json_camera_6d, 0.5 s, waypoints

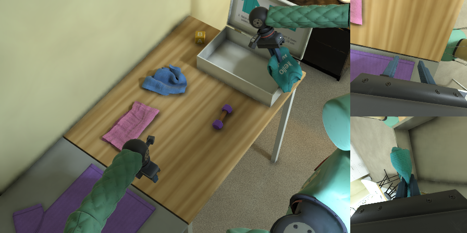R 434 -242 2017, 45 74 49, -65 -10 75, 8. L -95 211 1718, 16 46 87, 79 47 -39, 51. Base. Camera 1670, -4 -58 -81
{"right": {"position": [0.434, -0.242, 2.017], "rotation": [-0.608, 0.661, -0.439, -0.651, -0.100, 0.752], "gripper": 0.008}, "left": {"position": [-0.095, 0.211, 1.718], "rotation": [0.587, -0.756, 0.290, 0.794, 0.467, -0.390], "gripper": 0.051}, "base": [0.000, 0.000, 0.000]}

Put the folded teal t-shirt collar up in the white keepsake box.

{"right": {"position": [0.392, -0.251, 2.064], "rotation": [-0.605, 0.665, -0.438, -0.620, -0.047, 0.783], "gripper": 0.008}, "left": {"position": [-0.095, 0.211, 1.718], "rotation": [0.586, -0.757, 0.288, 0.794, 0.466, -0.390], "gripper": 0.051}, "base": [0.000, 0.000, 0.000]}
